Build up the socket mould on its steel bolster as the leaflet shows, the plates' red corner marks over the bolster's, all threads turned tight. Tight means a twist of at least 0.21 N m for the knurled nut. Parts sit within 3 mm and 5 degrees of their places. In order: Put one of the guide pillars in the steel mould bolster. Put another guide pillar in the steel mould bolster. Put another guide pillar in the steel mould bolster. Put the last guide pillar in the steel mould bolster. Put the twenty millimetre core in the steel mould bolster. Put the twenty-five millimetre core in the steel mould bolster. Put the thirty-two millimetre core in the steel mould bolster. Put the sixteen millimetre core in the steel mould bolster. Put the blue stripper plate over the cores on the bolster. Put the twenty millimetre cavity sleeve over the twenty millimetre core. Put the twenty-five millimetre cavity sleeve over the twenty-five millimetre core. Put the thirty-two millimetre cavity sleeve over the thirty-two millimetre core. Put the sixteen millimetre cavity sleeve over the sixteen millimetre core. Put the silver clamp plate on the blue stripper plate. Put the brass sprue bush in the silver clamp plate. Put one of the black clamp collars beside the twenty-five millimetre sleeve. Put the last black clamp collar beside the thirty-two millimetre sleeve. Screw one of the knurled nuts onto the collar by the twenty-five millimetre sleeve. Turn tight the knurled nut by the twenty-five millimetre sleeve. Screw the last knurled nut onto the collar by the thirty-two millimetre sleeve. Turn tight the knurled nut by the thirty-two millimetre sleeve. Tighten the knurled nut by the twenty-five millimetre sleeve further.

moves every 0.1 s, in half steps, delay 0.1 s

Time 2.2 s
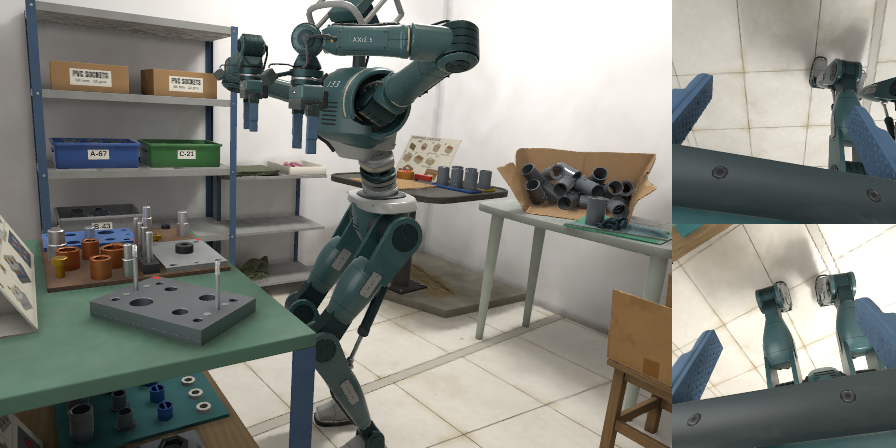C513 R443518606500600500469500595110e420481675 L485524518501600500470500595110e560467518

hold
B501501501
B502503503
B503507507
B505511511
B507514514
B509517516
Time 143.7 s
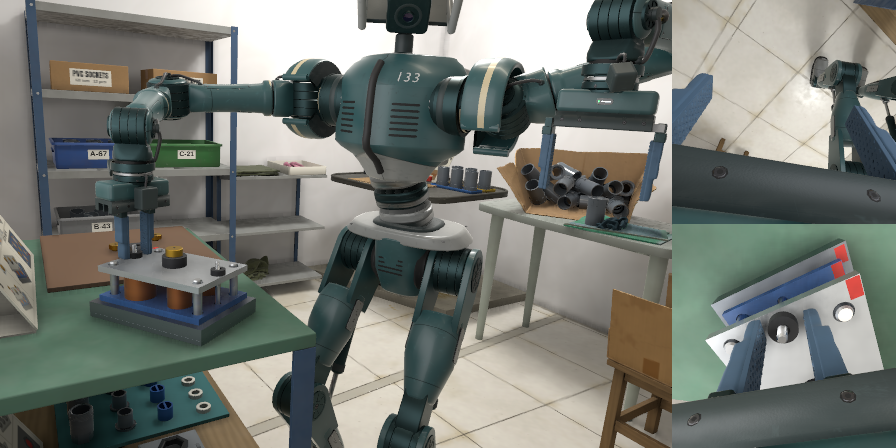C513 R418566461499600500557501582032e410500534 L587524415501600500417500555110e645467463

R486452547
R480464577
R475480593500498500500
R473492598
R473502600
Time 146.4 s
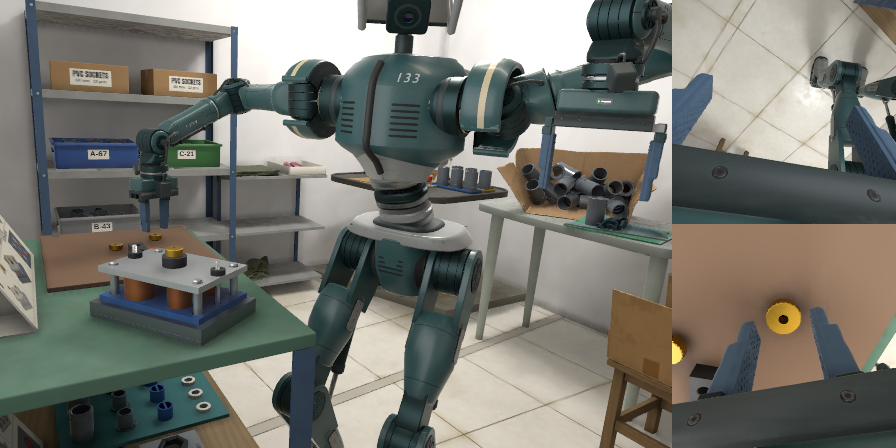C513 R392580558500600499553501585042e433496614 L587524415501600500417500555110e645468463

R500526500
R500522500500500500460
R500512500498500500460
R500504500500500500462
hold
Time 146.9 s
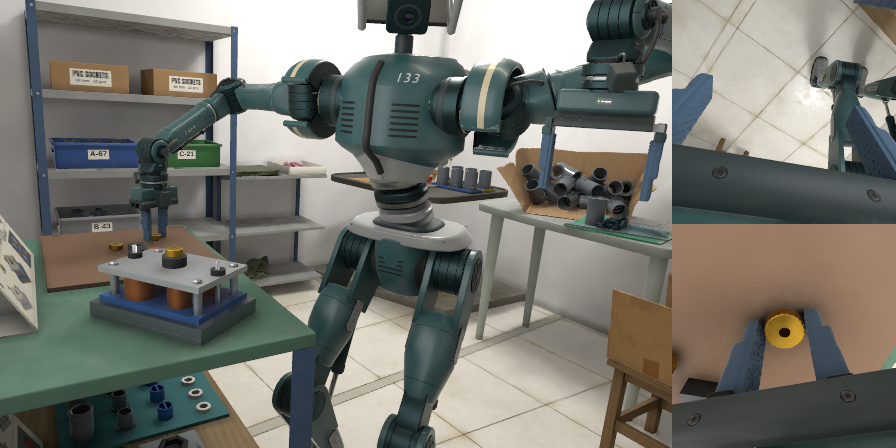C513 R392586558500600499553501585029e431496613 L587524415501600500417500555110e645468463

hold
hold
hold
R506482492500496500500
R513464479500488500500
R524460459500478500500
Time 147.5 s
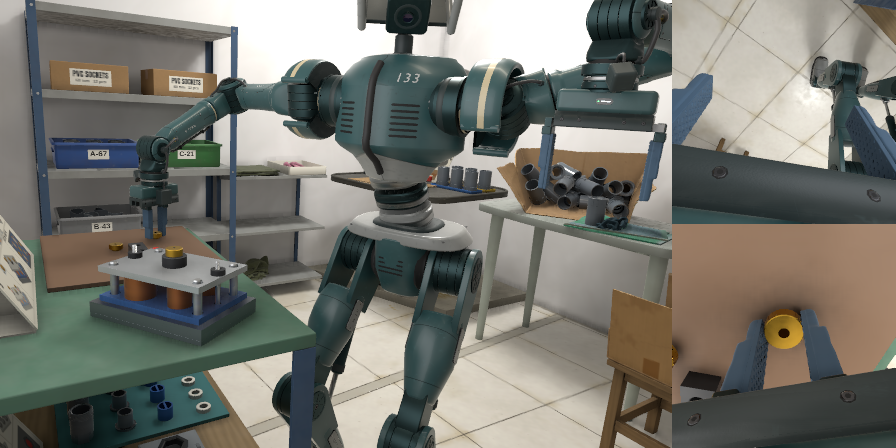C513 R393583556500600499551501586028e431496613 L587524415501600500417500555110e645468463

R533462440500470500500
R538468430500464500500
R540472430500462500500
R540474430500462500500
R540476428500462500500
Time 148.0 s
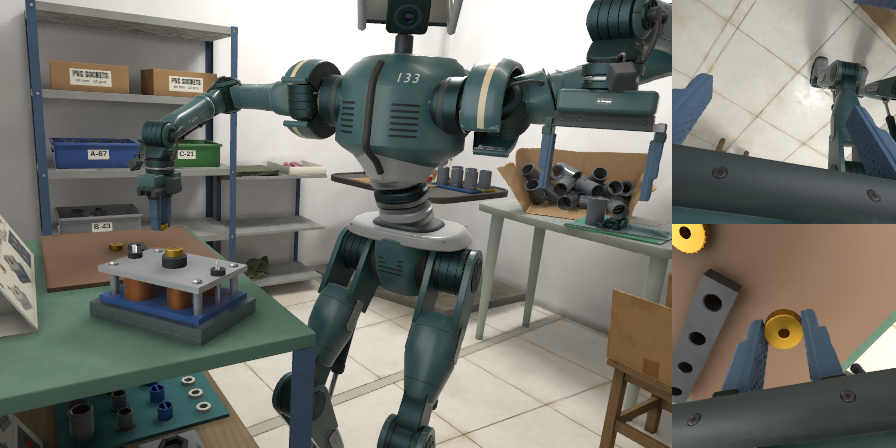C513 R402574540499600499522501598028e427496608 L587524415501600500417500555110e645468463

R542478428500462498500
R542478430500464498500
R540480430500464500500
R540480428500462500500
R540480428498462500500e466498434
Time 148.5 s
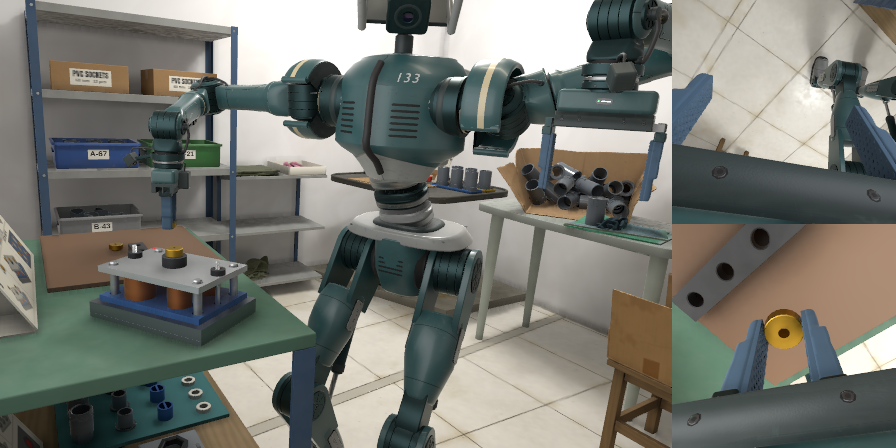C513 R414568520499600500486500599028e417498595 L587524415501600500417500555110e645468463

R540482428498464500500e468494430
R540482430500464500500e470494423
R540482430500462500500e476496421
R540482430500462500500e482494419
R540484428500464498500
